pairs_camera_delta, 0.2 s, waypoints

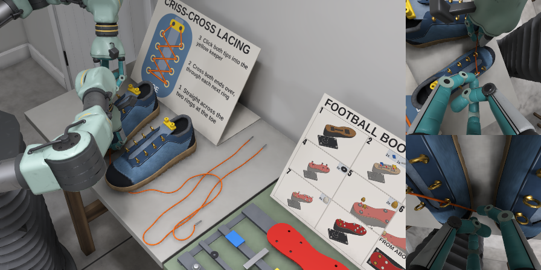R -254 23 1333, -3 58 81, 17 80 -57, 21, tips 0 23 115, 14 8 147, -14 8 147. L -257 -121 1351, -2 95 30, -63 22 -75, 9, tips 0 -27 101, 6 -1 144, -5 -1 144. Base. Camera 1000, 0 -72 -70

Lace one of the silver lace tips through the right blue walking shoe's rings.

R: position x=+0 y=+14 z=+13 rotation rx=+0.0 ry=-0.5 rz=-0.6 grip=+1 thumb thumb_x=+0 thumb_y=+0 thumb_z=+0 index index_x=+0 index_y=+0 index_z=+0 middle middle_x=+0 middle_y=+0 middle_z=+0 | L: position x=+0 y=+0 z=+0 rotation rx=+0.1 ry=+0.0 rz=-0.1 grip=+5 thumb thumb_x=+0 thumb_y=+0 thumb_z=+0 index index_x=-14 index_y=+1 index_z=-7 middle middle_x=+17 middle_y=+2 middle_z=-10 | base forward=+0 left=+1 turn_left=+0.0
